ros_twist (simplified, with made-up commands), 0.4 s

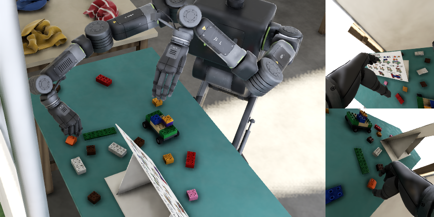R 558 -389 57, 0 0 -100, 3 100 0, 28, tips 15 17 125, 15 76 125, 6 44 75, -10 40 66, -21 39 60. L 500 -60 398, 0 0 -100, -100 0 0, 96, tips 15 12 123, 21 -106 124, 4 -106 125, -13 -107 122, -28 -104 102. Base. Camera 1529 339 1341, -68 -26 -69, -43 90 8

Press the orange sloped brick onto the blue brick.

right_twist: {linear: {x: 0.001, y: 0.000, z: -0.076}, angular: {x: 0.00, y: 0.00, z: 0.00}}
right_gripper: {position: 0.029}
right_thumb: {thumb_x: 0.000, thumb_y: 0.000, thumb_z: 0.000}
right_index: {index_x: 0.000, index_y: 0.000, index_z: 0.000}
right_middle: {middle_x: 0.000, middle_y: 0.000, middle_z: 0.000}
right_ring: {ring_x: 0.000, ring_y: 0.000, ring_z: 0.000}
right_little: {little_x: 0.000, little_y: 0.000, little_z: 0.000}
left_twist: {linear: {x: 0.000, y: 0.000, z: 0.000}, angular: {x: 0.00, y: 0.00, z: 0.00}}
left_gripper: {position: 0.096}
left_thumb: {thumb_x: 0.000, thumb_y: 0.000, thumb_z: 0.000}
left_index: {index_x: 0.000, index_y: 0.000, index_z: 0.000}
left_middle: {middle_x: 0.000, middle_y: 0.000, middle_z: 0.000}
left_ring: {ring_x: 0.000, ring_y: 0.000, ring_z: 0.000}
left_little: {little_x: 0.000, little_y: 0.000, little_z: 0.000}
cmd_vel: {linear: {x: 0.000, y: 0.000}, angular: {z: 0.000}}
